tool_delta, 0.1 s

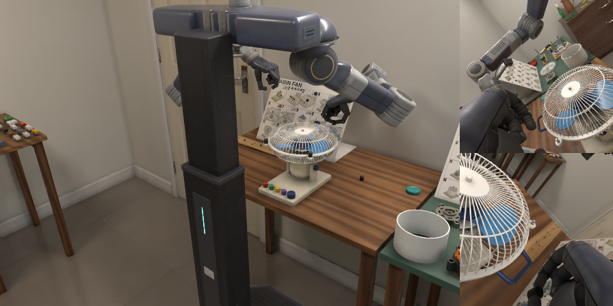R 364 623 1488, -6 100 3, -89 -7 45, 3, tips 18 33 106, 18 58 108, 7 45 63, -10 43 56, -22 42 51. L 127 495 1552, 22 96 -20, -71 29 63, 14, tips 17 -26 107, 17 -67 108, 7 -43 74, -10 -40 66, -21 -39 59. Base. Camera 811, -3 44 90, 100 6 0

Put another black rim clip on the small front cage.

R512555485499501482497t499503498i501495497m500500501r500500500l501500500 L500500500500500500499t500500501i500500500m500500500r500500500l501501499 B500500500
